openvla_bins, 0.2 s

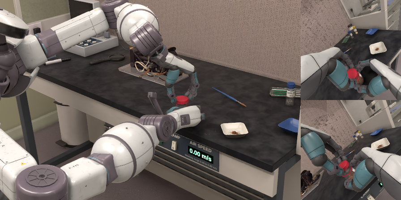R 114 44 1576, -6 -5 100, 100 -8 6, 44, tips 23 23 153, 30 87 154, 5 87 155. L 109 -13 1556, 4 91 41, -89 22 -40, 40, tips 22 -27 153, 33 -87 155, 9 -87 154. Camera 744, -5 -91 -42

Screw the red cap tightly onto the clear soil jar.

128 128 128 128 128 128 63 128 128 128 128 128 128 128 128 128 128 130 130 128 128 128 53 127 128 128 128 128 128 128 128 128
